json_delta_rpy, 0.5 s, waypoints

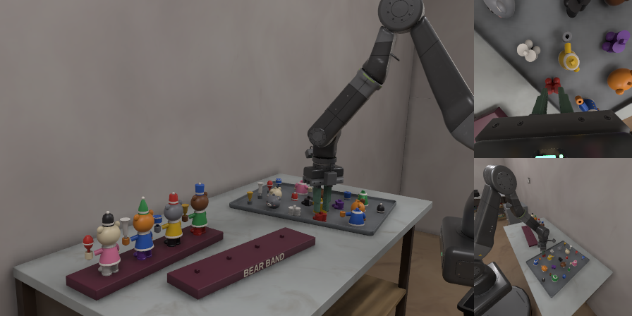R 497 -79 48, 0 0 -100, -69 -73 0, 20. Base. Camera 254 1192 458, 37 -91 -21, -93 -38 2

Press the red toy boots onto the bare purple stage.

{"arm": {"position": {"x": -0.3, "y": -0.2, "z": -9.5}}, "base": {"forward": -0.1, "left": -0.1, "turn_left": 0.0}}
